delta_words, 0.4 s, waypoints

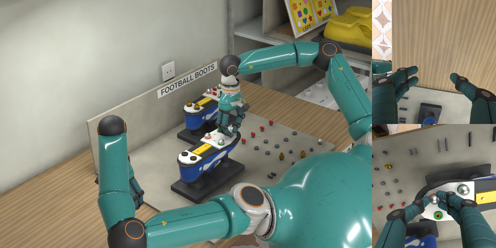R 104 905 1500, 0 100 0, -78 0 -63, 13, tips 0 -16 146, 12 12 147, -12 15 147. L -219 899 1137, 1 100 1, -82 0 58, 62, tips 0 40 145, 12 -39 146, -12 -39 147. Base. Camera 1076, -3 50 86, 100 5 0

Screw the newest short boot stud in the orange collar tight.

R left 3 away 2 tipnear 2 ccw 49 open 6t500497499i500503500m500503500 L right 0 open 1t500500500i500500500m500500500 B500500500
